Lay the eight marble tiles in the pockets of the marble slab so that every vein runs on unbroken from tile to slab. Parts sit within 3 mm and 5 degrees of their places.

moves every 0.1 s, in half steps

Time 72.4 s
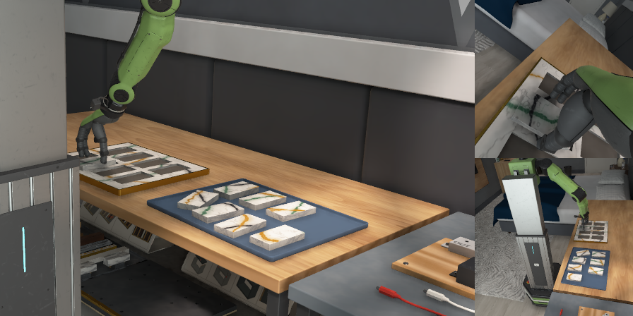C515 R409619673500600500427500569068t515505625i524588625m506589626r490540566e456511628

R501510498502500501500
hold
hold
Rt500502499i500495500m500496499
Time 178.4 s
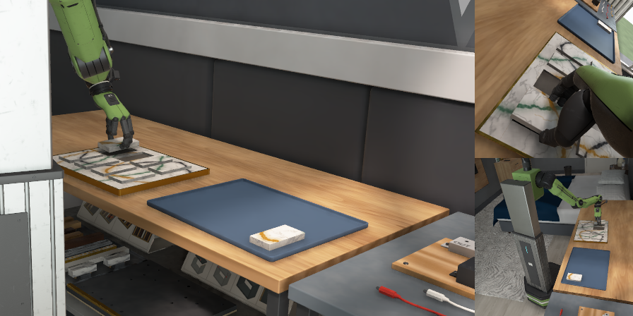C515 R419618712498599511572509431049t515514624i524578626m506578625r490542556e411552654

R498506498
R498512498498500502500
R498512498
R500508500t503544485m500477493r500501499
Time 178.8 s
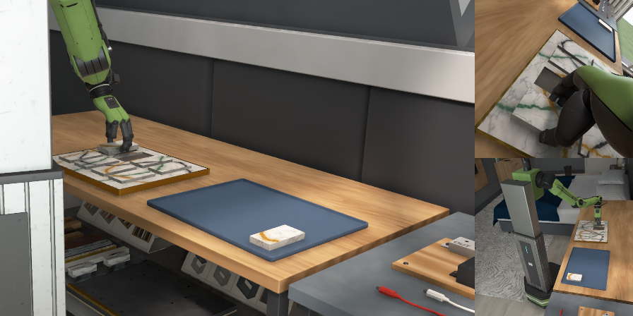C515 R419620712497599510572509431049t515514624i524578626m506578625r490542556e410551654

R500504498
R500502496
R501500492500500498500
R501498490
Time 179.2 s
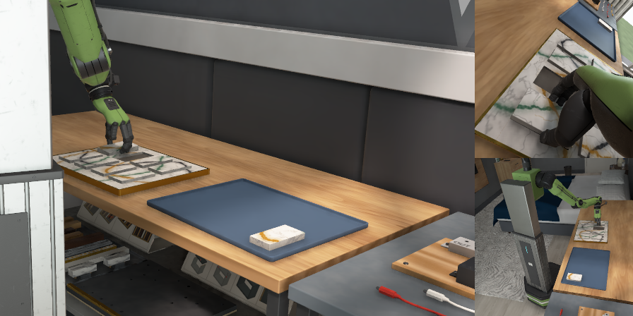C515 R419621711497599510572509431049t514514624i524578626m507578625r490543555e411552654

R499498490
R497500488
hold
R497500492
